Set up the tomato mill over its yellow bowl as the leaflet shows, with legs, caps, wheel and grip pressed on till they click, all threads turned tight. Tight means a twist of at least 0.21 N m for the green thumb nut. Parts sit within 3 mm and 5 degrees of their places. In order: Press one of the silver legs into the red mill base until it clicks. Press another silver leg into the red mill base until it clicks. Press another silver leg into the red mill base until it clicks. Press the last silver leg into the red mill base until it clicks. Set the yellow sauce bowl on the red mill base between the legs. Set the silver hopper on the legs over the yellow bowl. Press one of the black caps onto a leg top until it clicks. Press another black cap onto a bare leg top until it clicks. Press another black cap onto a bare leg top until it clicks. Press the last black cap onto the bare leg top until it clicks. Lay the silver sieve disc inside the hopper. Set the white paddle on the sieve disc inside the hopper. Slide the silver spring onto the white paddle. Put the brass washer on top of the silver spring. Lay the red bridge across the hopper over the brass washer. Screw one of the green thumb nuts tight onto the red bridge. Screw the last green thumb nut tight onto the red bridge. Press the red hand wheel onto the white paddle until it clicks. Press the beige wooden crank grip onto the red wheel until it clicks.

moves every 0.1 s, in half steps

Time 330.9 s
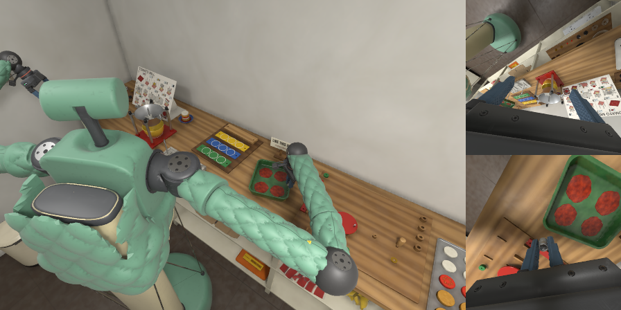C544 R561735438501600500469500595018e565670313 L255671536542591505488500599110e198665420

R418482574500494502500e556496590
R418482574500494500500e556492600
R415484574500494500500e555490606
R415482574502494500500
R417482572502494502500
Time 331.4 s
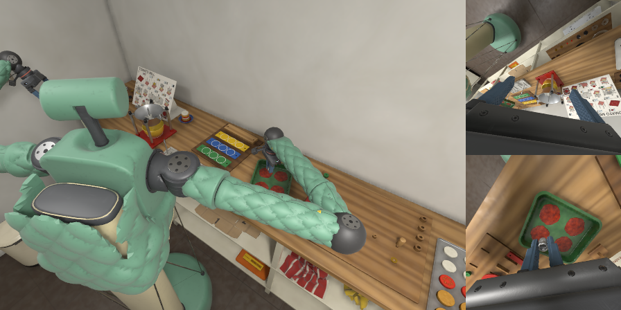C544 R538731459501600500464500593018e579667340 L255671536542591505488500599110e198665420

R417482572500494502500
R415482572500494500500
R417482570502496500500
R413482571502494500500
R411482569500494502500
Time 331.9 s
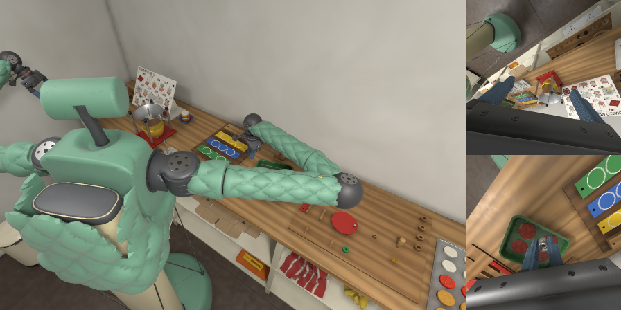C544 R518727477500600500460500592018e587662375 L255671536542591505488500599110e198665420

R411482569500494502500
R411482569502494500500e494474650
R410482566502494500500e486470650
R410480566500494500500e478472651
R410482565500494500500e471478645
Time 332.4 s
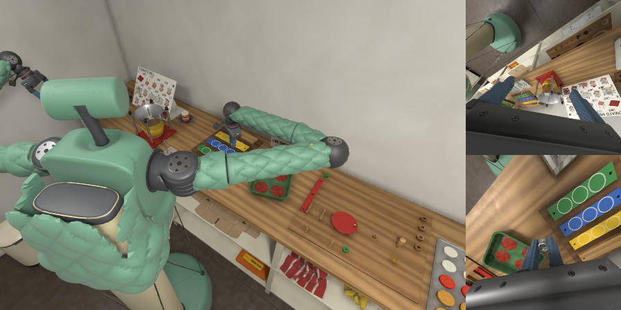C544 R494723495500600500455500589018e585656414 L254671536542591505488500599110e198666420

R410480566502494500500e461480643
R410482565502494502500e454478635
R413484563502494502500e450480626
R413480563502494500500e442482625
R408480564500494500500e434484627
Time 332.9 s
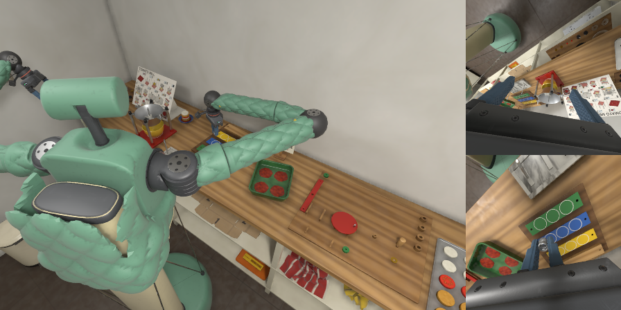C544 R470718514500600500450500586018e574650448 L254671536542590505488500599110e198666419

R409482562500496500500e432486618
R410482558502496502500e428486607
R410482558502494502500e425490602
R406482557502492500500e416488603
R406486557500494500500e413490598
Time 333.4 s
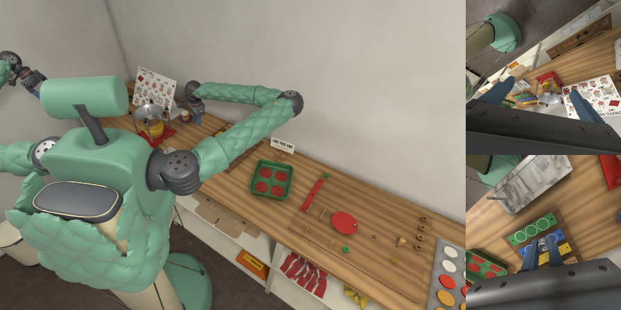C544 R442714533500600500445500583018e555645476 L254671536542591505488500599110e198666419

R406490555500496500500e411494591
R406488555502496500500
R404490555502494500500
R405492553502494502500
R405492553502494502500e403502569
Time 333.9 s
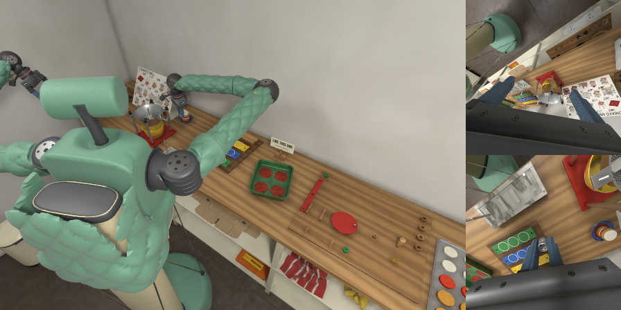C544 R419712547501600500441501581018e532644497 L254671536542590505488500599110e198666419

R402492555502494500500e395498567
R403490553502494500500e392500563
R403492551502494500500
R404490549502494500500
R399490550502494500500
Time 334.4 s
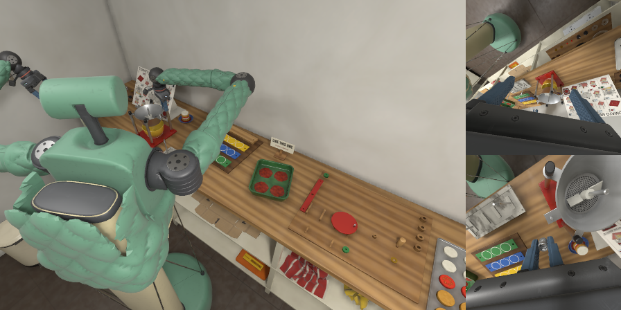C544 R392711562500600500437500578018e505644512 L254671536542590505488500599110e198666419

R402492548502494500500
R402492546500494500500
R404494547500494502500
R418502540502496502500
R436512529
